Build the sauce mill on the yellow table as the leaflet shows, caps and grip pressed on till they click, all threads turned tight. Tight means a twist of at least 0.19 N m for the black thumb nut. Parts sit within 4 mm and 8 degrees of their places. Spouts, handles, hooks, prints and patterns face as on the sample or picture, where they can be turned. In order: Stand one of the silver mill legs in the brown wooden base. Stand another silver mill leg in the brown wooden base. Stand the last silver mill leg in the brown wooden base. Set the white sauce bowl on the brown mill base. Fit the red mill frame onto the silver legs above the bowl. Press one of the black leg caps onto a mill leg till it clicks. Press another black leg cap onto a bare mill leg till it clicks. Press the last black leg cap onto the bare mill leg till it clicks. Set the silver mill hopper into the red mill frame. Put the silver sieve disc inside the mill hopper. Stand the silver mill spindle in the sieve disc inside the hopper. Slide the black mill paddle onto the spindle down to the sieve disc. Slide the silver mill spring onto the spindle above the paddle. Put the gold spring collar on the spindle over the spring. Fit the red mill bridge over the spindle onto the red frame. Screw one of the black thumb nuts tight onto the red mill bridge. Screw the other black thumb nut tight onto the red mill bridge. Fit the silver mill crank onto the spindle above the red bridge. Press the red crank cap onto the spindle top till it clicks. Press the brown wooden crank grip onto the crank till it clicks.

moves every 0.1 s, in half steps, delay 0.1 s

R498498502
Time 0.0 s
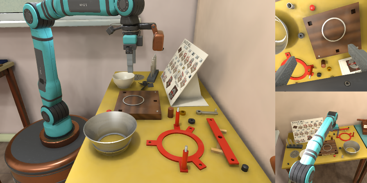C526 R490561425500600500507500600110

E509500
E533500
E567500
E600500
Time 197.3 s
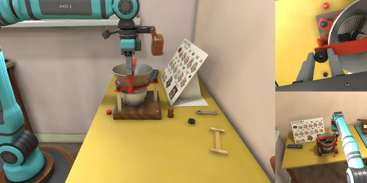C526 R488562413500600500521500598028

R498496501500644500500
R500496500500644500500
R500496500500644500500
R498496499500644500500
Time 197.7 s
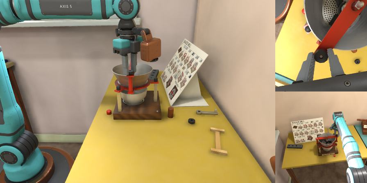C526 R488562413500600500590500544028

R498496499500644500500
R498496499500644500500
R498496498500644500500
R498496498500644500500
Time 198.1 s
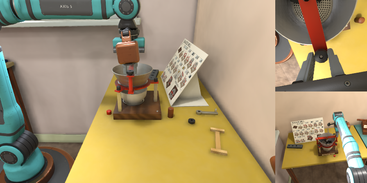C526 R488562413500600500594500466028

R497496499500644500500
R499496498500644500500
R497496497500644500500
R497496498500616500500
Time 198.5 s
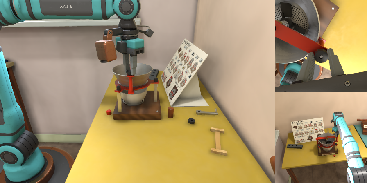C526 R488563413500600500550500413028

R496496498500572500500
hold
hold
hold
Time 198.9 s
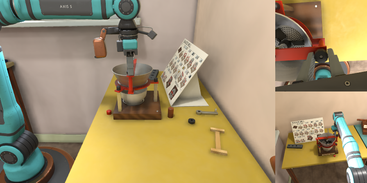C526 R488563413500600500511500401028

hold
R496496498500500500512
hold
hold
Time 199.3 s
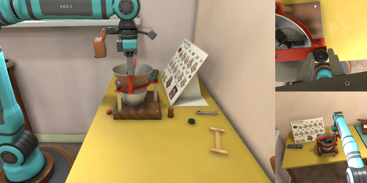C526 R488562413500600500510500401040

hold
R498498500500490500500
R498496502500452500500
R498496502500412500500
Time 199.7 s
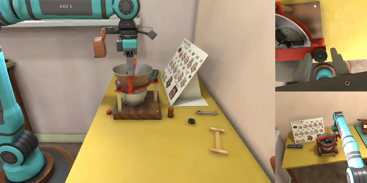C526 R488562413500600500517500402040

R498496502500380500500
R497498501501366498500
R497498501501360498500
R497498500500360500500
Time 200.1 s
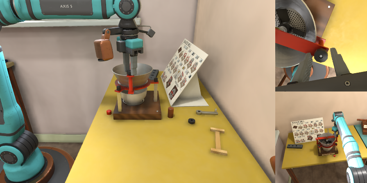C526 R488562413500600501576500435040

R496498501500360500500
R496498500500360500500
R496496499499358498500
R494496501500358498500
